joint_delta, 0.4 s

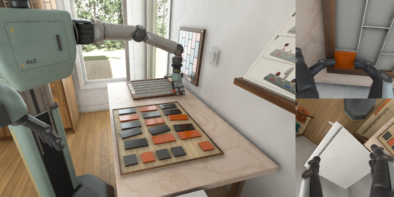R joints -36 134 44 117 -72 29 61, 469 -290 290, 0 0 -100, 0 100 0, 126, tips 0 -75 145, 23 74 147, 0 74 147, -23 74 147. L joints 83 76 -116 46 -63 22 21, 381 757 19, 2 -2 -100, -70 72 -3, 42, tips 0 31 129, 23 -103 129, 0 -29 131, -23 -102 129. Torso joints 794. Base. Camera 782 -355 520, -45 78 -44, 87 50 0

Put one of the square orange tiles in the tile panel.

L498499500499502502500504t500502500i500501501m500498500r500500501 B500500500
